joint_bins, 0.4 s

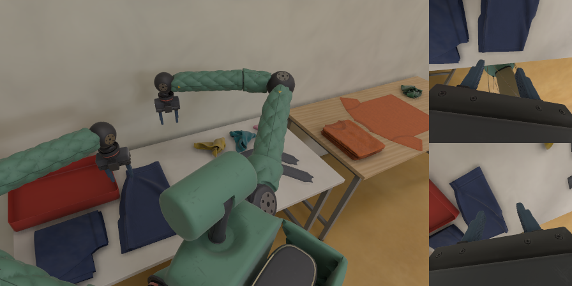R joints -38 116 42 111 -73 88 -104, 669 -466 1173, -6 -7 -100, -63 -77 9, 60. L joints 110 26 -95 119 114 -76 52, 551 -86 1173, -11 -14 -98, -62 -77 18, 60. Torso joints 699. Base. Camera -117 332 1990, 41 -64 -65, -80 -60 9

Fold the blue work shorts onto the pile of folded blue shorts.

128 127 128 128 128 128 128 139 128 128 128 128 128 128 129 139 128 145 156 97
